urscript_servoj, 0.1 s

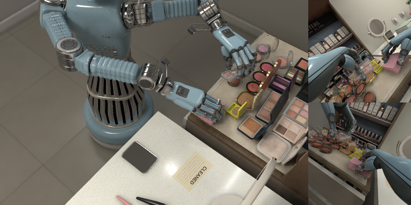R joints 116 -2 -76 57 -86 27 -158, 447 465 15, -19 28 -94, 36 91 20, 46, tips 25 95 120, 25 157 126, 6 157 127, -11 157 122, -28 156 103. L joints -41 58 86 133 59 -65 38, 345 562 109, 32 22 -92, -76 -52 -39, 48, tips 17 -57 129, 27 -121 128, 9 -122 128, -11 -127 122, -28 -130 106. Torso joints 246. Camera 1083 351 934, -57 -6 -82, -11 99 0
servoj([2.0236, -0.0401, -1.3214, 0.9950, -1.4932, 0.4716, -2.7524]) # right
rq_move(148) # right
set_thumb([0.025, 0.095, 0.120]) # right
set_index([0.025, 0.157, 0.126]) # right
set_middle([0.006, 0.157, 0.127]) # right
set_ring([-0.011, 0.157, 0.122]) # right
set_little([-0.028, 0.156, 0.103]) # right
servoj([-0.7232, 1.0042, 1.5056, 2.3271, 1.0373, -1.1407, 0.6603]) # left
rq_move(141) # left
set_thumb([0.017, -0.057, 0.129]) # left
set_index([0.027, -0.121, 0.128]) # left
set_middle([0.009, -0.122, 0.128]) # left
set_ring([-0.011, -0.127, 0.122]) # left
set_little([-0.028, -0.130, 0.106]) # left
set_torso([0.246])

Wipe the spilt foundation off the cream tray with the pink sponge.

servoj([2.0229, -0.0442, -1.3239, 0.9906, -1.4903, 0.4798, -2.7561]) # right
rq_move(183) # right
set_thumb([0.025, 0.097, 0.119]) # right
set_index([0.025, 0.155, 0.127]) # right
set_middle([0.007, 0.156, 0.127]) # right
set_ring([-0.011, 0.157, 0.123]) # right
set_little([-0.028, 0.157, 0.103]) # right
servoj([-0.7229, 1.0049, 1.5050, 2.3256, 1.0371, -1.1402, 0.6601]) # left
rq_move(176) # left
set_thumb([0.018, -0.065, 0.128]) # left
set_index([0.027, -0.115, 0.127]) # left
set_middle([0.008, -0.118, 0.127]) # left
